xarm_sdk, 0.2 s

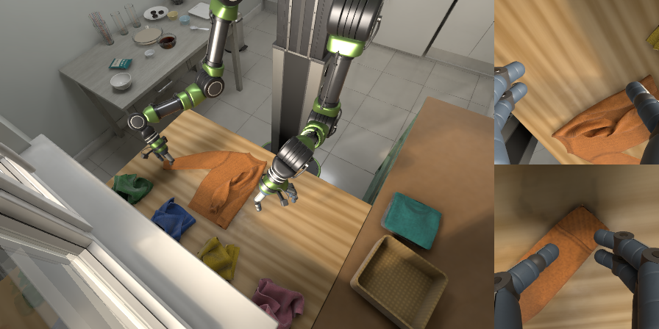R 534 -330 849, 0 0 -100, -5 -100 0, 36, tips 0 -27 145, 12 26 147, -12 26 147. L 508 243 1021, 4 13 -99, 78 -62 -5, 103, tips 0 61 145, 12 -60 147, -12 -60 147. Base. Camera 820 407 1833, -40 -35 -85, -57 82 -7
right.set_servo_cartesian([534.4, -329.8, 849.2, 180.0, -0.2, -3.1])
right.set_gripper_position(241)
right.move_thumb(0.0, -27.0, 145.1)
right.move_index(11.5, 25.8, 146.7)
right.move_middle(-11.5, 25.8, 146.7)
left.set_servo_cartesian([507.7, 243.1, 1020.9, -177.4, -7.2, 51.0])
left.set_gripper_position(697)
left.move_thumb(0.0, 61.0, 145.3)
left.move_index(11.5, -59.6, 146.7)
left.move_middle(-11.5, -59.6, 146.6)
base.move(0.0, 0.0, 0.0)

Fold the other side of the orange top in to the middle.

right.set_servo_cartesian([534.7, -330.8, 841.4, 180.0, -0.3, -3.1])
right.set_gripper_position(245)
right.move_thumb(0.0, -27.3, 145.2)
right.move_index(11.5, 25.9, 146.6)
right.move_middle(-11.5, 25.9, 146.6)
left.set_servo_cartesian([491.7, 264.8, 1031.3, -178.3, -6.6, 58.7])
left.set_gripper_position(765)
left.move_thumb(0.0, 66.1, 145.8)
left.move_index(11.5, -64.8, 147.1)
left.move_middle(-11.5, -64.5, 147.0)
